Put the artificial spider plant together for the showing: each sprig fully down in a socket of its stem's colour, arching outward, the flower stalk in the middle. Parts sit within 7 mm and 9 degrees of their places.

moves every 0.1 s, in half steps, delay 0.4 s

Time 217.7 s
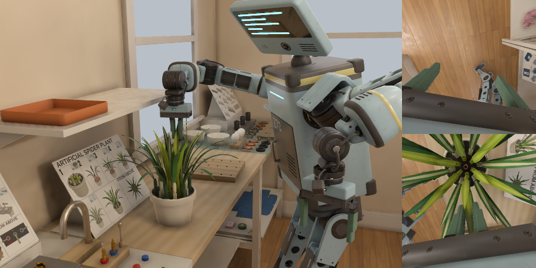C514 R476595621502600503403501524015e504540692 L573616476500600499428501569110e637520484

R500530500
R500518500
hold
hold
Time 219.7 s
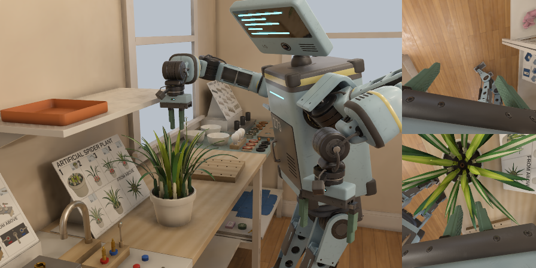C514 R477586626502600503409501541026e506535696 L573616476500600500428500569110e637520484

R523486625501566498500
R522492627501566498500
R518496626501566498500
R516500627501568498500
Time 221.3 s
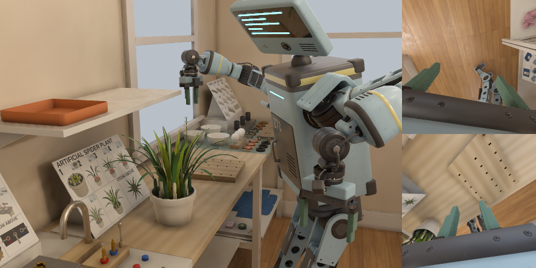C514 R487582732503600496576500565040e557551750 L573616476500600499428500569110e637520484

R477538598502560501500
R480536580502550501500
R484530556502536501500
R488522534502522501500
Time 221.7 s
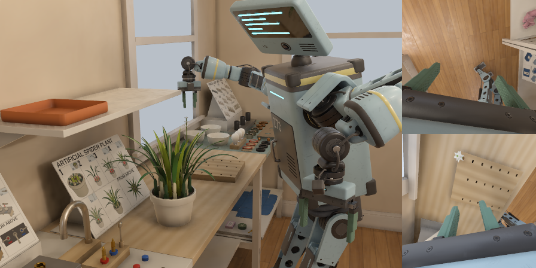C514 R482592758501600495599500516040e557552750 L573616476500600499428501569110e637520484

R491512518502510501500
hold
R497500501502500501500
hold
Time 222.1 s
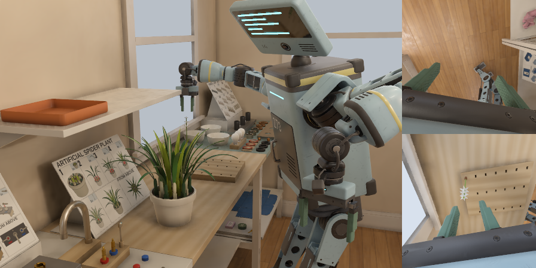C514 R479599775499600495598500480040e550551747 L573616476500600499428501569110e637520484

hold
R498514499
R496530499
R496546499
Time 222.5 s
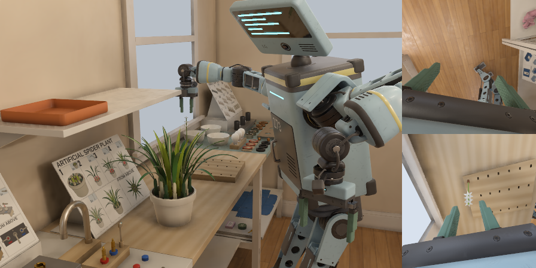C514 R478601779499600496596500473040e547551747 L573616476500600499428501569110e637520484

R497554497
R499556497
R500552500
R500540500
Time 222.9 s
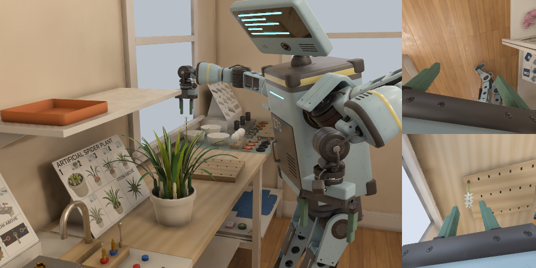C514 R478603779499600497596500473040e547552747 L573616476500600499428500569110e637520484

R498528499
R498518499
R500510500
hold
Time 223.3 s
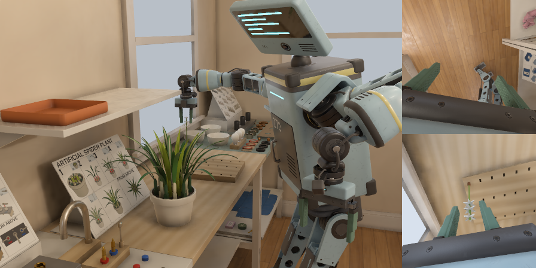C514 R477615778499600496596500473040e547556747 L573616476500600499428501569110e637520484

hold
R500500500500500500492
hold
R500500500500500500492
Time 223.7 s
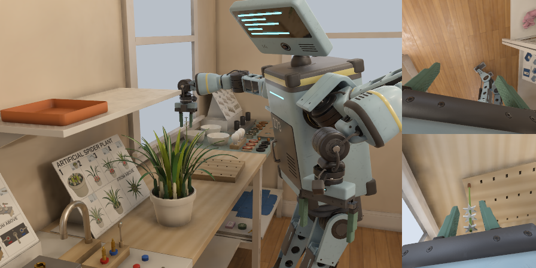C514 R477621778499600496596500473040e547557746 L573616476500600499428501569110e637520484

hold
R500500500500500500492
hold
R500498500
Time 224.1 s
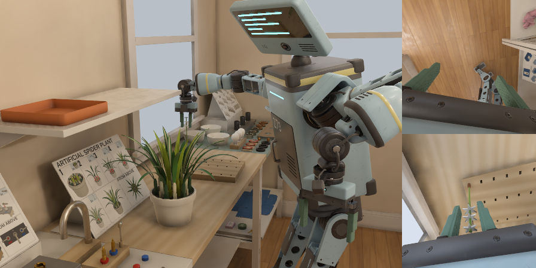C514 R477621778499600496596500473026e547557746 L573616476500600499428501569110e637520484

R500492500
R500484500500500500492
R500474500
R500468500
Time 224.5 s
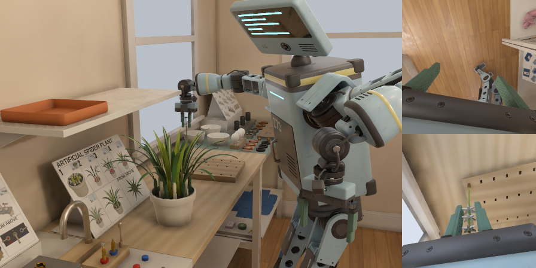C514 R477621778499600496596500473024e547557746 L573616476500600499428501569110e637520484

R501470498
R500478500
R500488500
R500496500
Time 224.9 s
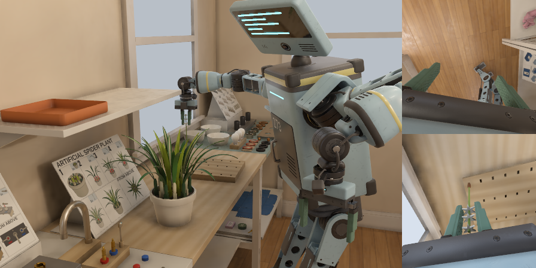C514 R477617778499600496596500473023e547556747 L573616476500600499428501569110e637520484

hold
hold
R502490494
R502478488
